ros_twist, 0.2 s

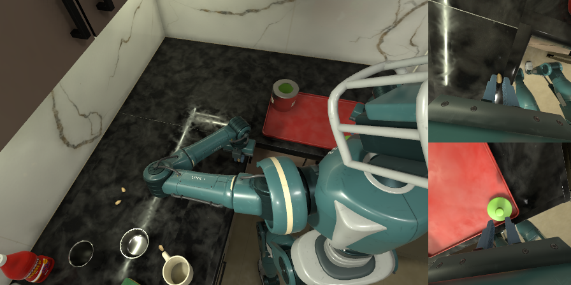R 316 -195 91, 0 0 -100, -65 -76 0, 24. L 330 250 13, 0 -1 -100, -39 -92 1, 15. Base. Camera -166 356 927, 54 -2 -84, -14 -99 -7

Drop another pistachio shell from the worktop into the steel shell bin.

right_twist: {linear: {x: 0.000, y: 0.000, z: 0.000}, angular: {x: 0.00, y: 0.00, z: 0.00}}
right_gripper: {position: 0.024}
left_twist: {linear: {x: -0.023, y: -0.047, z: 0.000}, angular: {x: 0.17, y: -0.08, z: -0.01}}
left_gripper: {position: 0.015}
cmd_vel: {linear: {x: 0.000, y: 0.000}, angular: {z: 0.00}}
